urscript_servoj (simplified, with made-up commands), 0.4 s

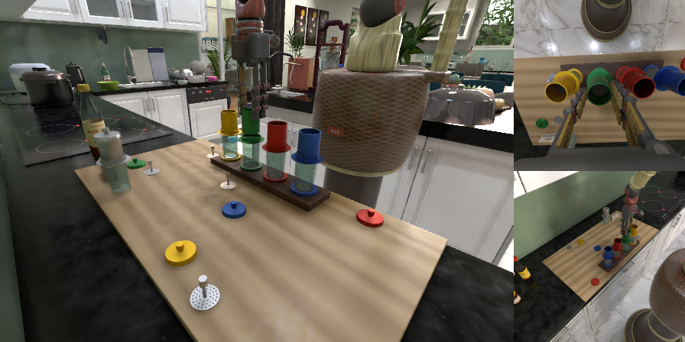R joints 10 10 38 101 0 31 -12, 509 -86 203, -1 1 -100, -3 100 1, 47. Torso joints 415. Camera 952 422 341, -61 -66 -43, -74 67 1
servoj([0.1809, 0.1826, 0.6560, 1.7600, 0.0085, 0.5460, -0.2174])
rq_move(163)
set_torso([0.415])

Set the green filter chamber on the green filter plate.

servoj([0.1794, 0.1836, 0.6608, 1.7629, 0.0063, 0.5342, -0.2142])
rq_move(181)
